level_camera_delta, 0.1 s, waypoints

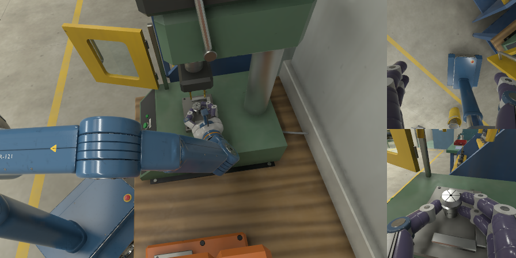R -39 651 471, -27 32 91, 95 -7 31, 24, tips 0 -21 145, 12 22 146, -12 17 146. L -557 357 829, 0 100 0, 79 0 -62, 126, tips 0 75 145, 12 -74 147, -12 -74 147. Camera 817, -7 85 52, 100 8 0

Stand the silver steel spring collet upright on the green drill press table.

R500500501499500501516t500491500i500509500m500511500 L500500501500500500500
